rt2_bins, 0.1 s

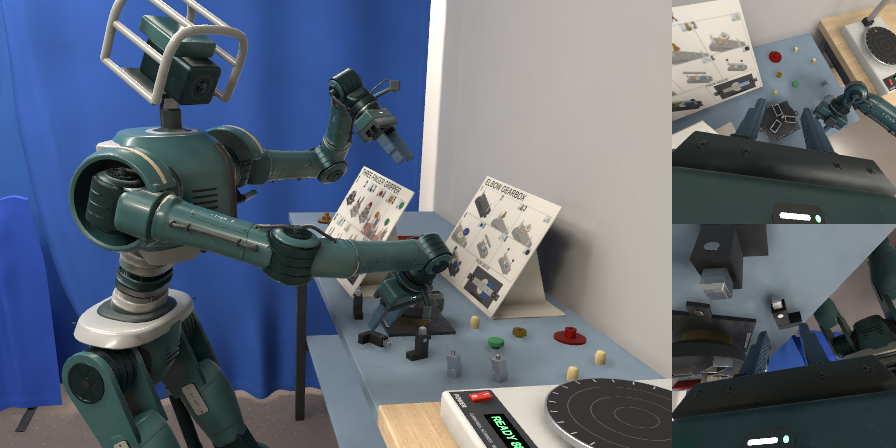R 451 91 54, -49 30 -82, -52 -85 1, 42. L 443 279 371, 69 -12 -71, -17 -99 1, 50. Base. Camera 718 -1235 580, -26 94 -23, 96 28 3

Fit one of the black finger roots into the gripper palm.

0 128 128 121 128 128 128 157 128 128 128 128 128 128 139 128 128 128
